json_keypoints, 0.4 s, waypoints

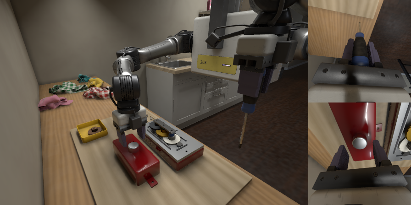R 571 38 116, 0 0 -100, -100 3 0, 58. L 407 303 317, 0 0 -100, -100 3 0, 29. Base. Camera 761 436 427, -53 -75 -40, -80 59 -3
{"right": {"points": [571.4, 37.5, 236.0, 609.6, 36.8, 115.8, 532.1, 38.9, 116.2]}, "left": {"points": [406.9, 302.7, 437.3, 382.4, 303.4, 317.3, 431.2, 301.9, 317.3]}, "base": [0.0, 0.0, 0.000]}

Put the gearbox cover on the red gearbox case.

{"right": {"points": [570.8, 38.5, 198.3, 609.4, 37.4, 78.3, 531.9, 40.2, 78.4]}, "left": {"points": [406.9, 302.8, 437.7, 396.7, 303.0, 317.7, 417.0, 302.4, 317.7]}, "base": [0.0, -0.2, 0.000]}
